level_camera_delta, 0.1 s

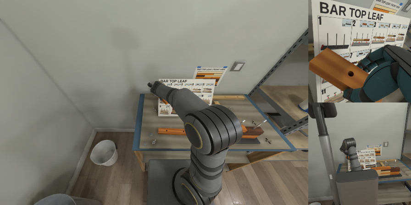R 69 490 502, -17 95 26, 83 -1 56, 34, tips 12 15 104, 17 62 105, 3 63 105. Base. Head 0 47. Camera 712, 0 73 68, 100 0 0

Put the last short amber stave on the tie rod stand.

R499500500500500500485t501522494i500485496m500492498 B500498500
